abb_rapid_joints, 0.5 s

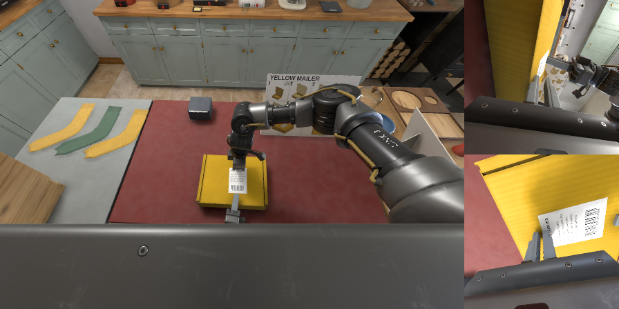R joints 72 4 -106 86 -70 -16 85, 446 -25 79, 0 3 -100, -100 6 0, 7. L joints -15 4 -75 93 66 2 -91, 304 -16 83, 96 -16 -21, 21 -1 98, 12. Torso joints 876. Base. Head 0 60. Camera 114 0 755, 50 0 -87, 0 -100 0
T_ROB_R: MoveAbsJ [72.4,3.7,-105.7,85.8,-70.0,-16.0,84.8], vmax, fine, tool0;
T_ROB_R: g_MoveTo 7.4;
T_ROB_L: MoveAbsJ [-14.8,3.7,-75.0,93.3,65.6,1.5,-90.5], vmax, fine, tool0;
T_ROB_L: g_MoveTo 11.6;
Set_torso [875.7];
Set_base [0.0,0.0,0.0];
Set_head [0.0,60.0];

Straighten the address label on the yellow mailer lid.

T_ROB_R: MoveAbsJ [72.3,3.6,-105.7,84.3,-69.6,-15.6,83.9], vmax, fine, tool0;
T_ROB_R: g_MoveTo 8.4;
T_ROB_L: MoveAbsJ [-14.7,3.6,-74.8,93.1,65.4,0.6,-90.5], vmax, fine, tool0;
T_ROB_L: g_MoveTo 13.0;
Set_base [0.1,0.0,0.0];
Set_head [0.1,60.0];
